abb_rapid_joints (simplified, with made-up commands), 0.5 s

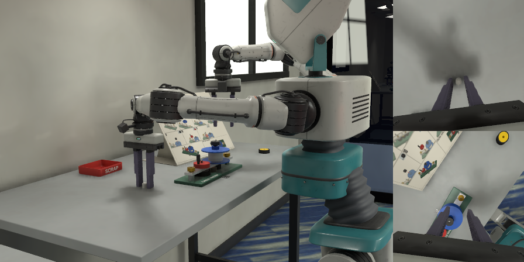R joints 126 22 -108 89 -57 88 124, 453 -86 174, 0 -1 -100, -89 -46 0, 50. L joints 98 43 -101 83 -84 85 -46, 533 269 14, 0 0 -100, 100 8 0, 32. Torso joints 290. Base. Camera -409 1271 394, 58 -80 -15, -81 -59 -2
T_ROB_R: MoveAbsJ [125.9,21.7,-108.2,88.6,-57.0,88.4,123.7], v10, fine, tool0;
T_ROB_R: g_MoveTo 50.1;
T_ROB_L: MoveAbsJ [98.3,43.4,-101.1,83.0,-83.6,85.4,-46.4], v10, fine, tool0;
T_ROB_L: g_MoveTo 31.8;
Set_torso [289.5];
Set_base [0.0,0.0,0.0];

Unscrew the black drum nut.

T_ROB_R: MoveAbsJ [121.9,12.3,-108.0,86.1,-58.1,83.1,129.6], v200, fine, tool0;
T_ROB_L: MoveAbsJ [100.2,43.4,-100.0,82.7,-82.5,88.0,-46.6], v50, fine, tool0;
